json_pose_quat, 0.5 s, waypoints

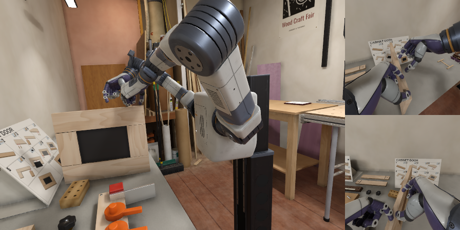R 481 -49 338, 0 61 -79, 100 0 0, 37, tips 8 10 124, 15 81 126, 6 43 75, -10 40 67, -21 39 59. L 407 -28 315, 0 -62 -79, -100 0 0, 23, tips 16 -20 124, 15 -73 125, 7 -44 72, -10 -40 64, -21 -39 58. Base. Camera 359 720 386, -15 -97 -18, -98 16 -8
{"right": {"position": [0.481, -0.049, 0.338], "rotation": [0.230, -0.670, -0.668, -0.229], "gripper": 0.037, "thumb": [0.008, 0.010, 0.124], "index": [0.015, 0.081, 0.126], "middle": [0.006, 0.043, 0.075], "ring": [-0.010, 0.040, 0.067], "little": [-0.021, 0.039, 0.059]}, "left": {"position": [0.407, -0.028, 0.315], "rotation": [0.230, 0.668, -0.668, 0.232], "gripper": 0.023, "thumb": [0.016, -0.020, 0.124], "index": [0.015, -0.073, 0.125], "middle": [0.007, -0.044, 0.072], "ring": [-0.010, -0.040, 0.064], "little": [-0.021, -0.039, 0.058]}, "base": [0.000, 0.000, 0.000]}

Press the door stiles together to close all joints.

{"right": {"position": [0.558, -0.045, 0.334], "rotation": [0.229, -0.670, -0.667, -0.230], "gripper": 0.032, "thumb": [0.015, 0.015, 0.124], "index": [0.015, 0.079, 0.126], "middle": [0.006, 0.044, 0.074]}, "left": {"position": [0.408, -0.028, 0.311], "rotation": [0.232, 0.669, -0.668, 0.228], "gripper": 0.025, "thumb": [0.015, -0.019, 0.124], "index": [0.015, -0.074, 0.125], "middle": [0.007, -0.044, 0.073]}}
